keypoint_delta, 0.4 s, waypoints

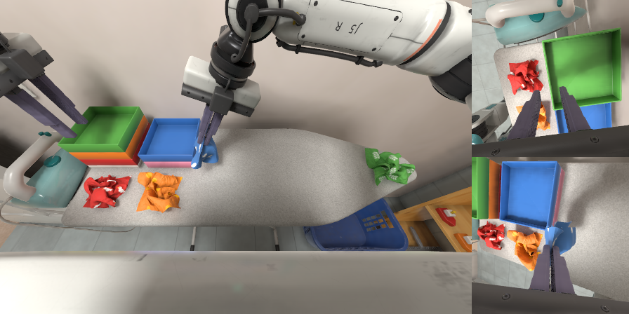R -77 289 259, -38 92 0, 92 38 0, 4. L -390 266 278, 0 100 0, 1 0 100, 36. Base. Head 0 55. Camera 1344, 0 82 57, 100 0 0

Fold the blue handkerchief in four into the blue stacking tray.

R521543483500500496491497496 L500500501 B500500500 E500500
